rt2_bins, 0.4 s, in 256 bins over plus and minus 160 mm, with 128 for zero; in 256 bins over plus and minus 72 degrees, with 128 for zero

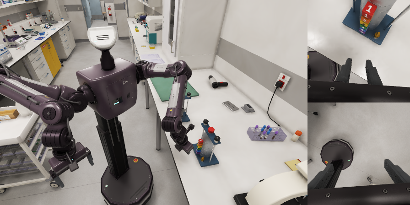R 323 -379 314, 0 0 -100, 0 -100 0, 110. L 518 123 139, 8 37 -92, 98 -18 1, 30. Base. Camera 779 -418 901, -55 59 -59, 73 68 -1

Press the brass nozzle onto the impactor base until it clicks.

0 128 128 128 128 128 128 0 123 125 131 128 128 128 186 128 128 128
